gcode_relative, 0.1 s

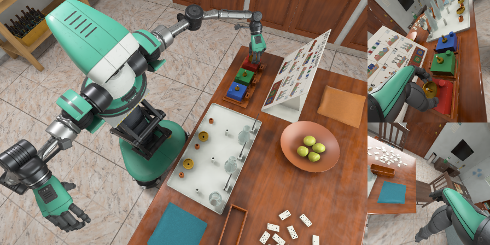R 396 -418 435, 0 0 -100, 94 -34 0, 96, tips 15 -12 123, 21 106 124, 4 106 125, -13 107 122, -28 104 102. L 412 659 92, -1 0 -100, -75 66 1, 45, tips 18 -16 124, 24 -75 125, 6 -78 125, -10 -43 56, -22 -42 51. Base. Camera 755 -260 1092, -36 31 -88, 78 62 -10

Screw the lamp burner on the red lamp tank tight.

T2 G91 G1 X0.0 Y0.1 Z1.0 A0.0 B0.0 C0.0 S32.1
T2 M100 (thumb) 5.2 8.0 1.0
T2 M100 (index) 0.1 -2.9 0.0
T2 M100 (middle) 0.0 -4.0 0.0
